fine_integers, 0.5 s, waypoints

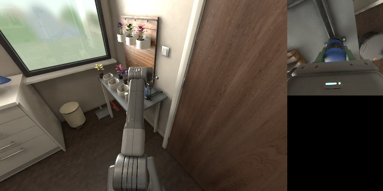R 752 -232 82, 0 0 -100, -98 -22 0, 56. Camera -82 -18 715, 77 -15 -62, -20 -98 0
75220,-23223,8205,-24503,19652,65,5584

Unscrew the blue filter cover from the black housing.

75235,-23222,8211,-30502,7550,81,7084
